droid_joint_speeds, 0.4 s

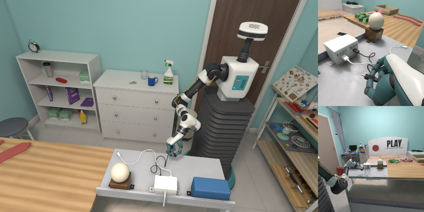R joints -5 36 113 -3 -75 99, 446 -450 68, 46 10 -88, 26 -97 2, 0, tips 19 36 107, 19 57 108, 6 45 63, -10 43 55, -22 42 51. Torso joints 338. Base. Camera 1115 -598 842, -84 5 -54, 2 100 6

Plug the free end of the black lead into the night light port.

[0.23, -0.04, -0.25, -0.12, -0.29, 0.32, 1.00, -0.001, -0.007, 0.007, 0.000, 0.004, 0.008, 0.000, 0.003, -0.003, 0.000, 0.000, 0.000, -0.001, 0.003, -0.003, 0.000, 0.000, 0.000, 0.000]
